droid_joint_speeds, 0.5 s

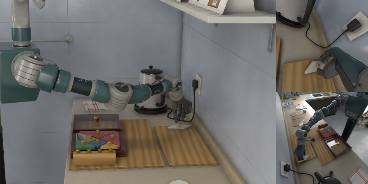R joints 70 12 -62 43 67 -55 -11, 755 -26 58, 0 0 -100, 82 57 0, 25, tips 15 27 124, 24 67 125, 6 67 125, -10 40 66, -21 39 60. Torso joints 665. Base. Camera -150 -1790 744, 35 90 -27, 93 -36 2

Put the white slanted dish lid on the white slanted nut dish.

[-0.02, -0.01, -0.02, 0.00, -0.10, 0.06, 0.19, 0.75, 0.000, 0.000, 0.000, 0.000, 0.000, 0.000, 0.000, 0.000, 0.000, 0.000, 0.000, 0.000, 0.000, 0.000, 0.000, 0.000, 0.000, 0.000, 0.000]
